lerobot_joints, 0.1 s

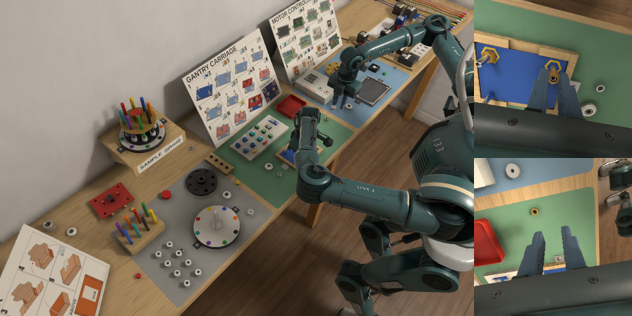R joints 107 48 -111 103 -81 80 -28, 459 -224 972, -1 -1 -100, -99 16 1, 23. L joints 87 16 -99 83 87 -81 56, 487 33 898, 1 1 -100, 20 98 1, 13. Torso joints 400. Base. Camera 226 860 1946, 34 -52 -78, -84 -54 0
{"right_j1.pos": 106.7, "right_j2.pos": 47.7, "right_j3.pos": -110.9, "right_j4.pos": 103.2, "right_j5.pos": -80.8, "right_j6.pos": 80.0, "right_j7.pos": -28.1, "right_grip.pos": 21, "left_j1.pos": 87.1, "left_j2.pos": 16.2, "left_j3.pos": -98.5, "left_j4.pos": 83.3, "left_j5.pos": 87.5, "left_j6.pos": -80.5, "left_j7.pos": 56.2, "left_grip.pos": 12, "t1.pos": 399.6, "forward.pos": 0.0, "left.pos": 0.0, "turn_left.pos": 0.0}

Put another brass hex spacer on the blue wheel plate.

{"right_j1.pos": 108.9, "right_j2.pos": 52.1, "right_j3.pos": -111.1, "right_j4.pos": 105.7, "right_j5.pos": -82.1, "right_j6.pos": 83.3, "right_j7.pos": -35.7, "right_grip.pos": 21, "left_j1.pos": 85.6, "left_j2.pos": 15.9, "left_j3.pos": -99.1, "left_j4.pos": 82.8, "left_j5.pos": 86.2, "left_j6.pos": -79.3, "left_j7.pos": 56.3, "left_grip.pos": 0, "t1.pos": 399.6, "forward.pos": 0.0, "left.pos": 0.0, "turn_left.pos": 0.0}
